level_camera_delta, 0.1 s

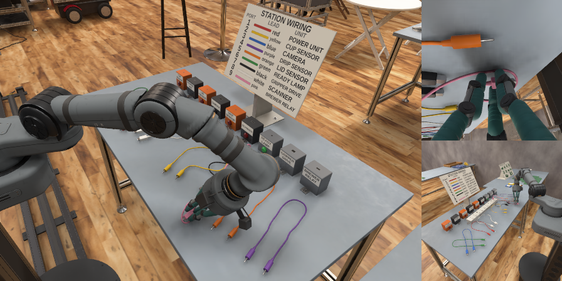R -48 672 526, -51 81 28, -5 30 -95, 16. Base. Camera 694, 0 62 78, 100 0 0

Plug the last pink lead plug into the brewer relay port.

R500504501499499500484
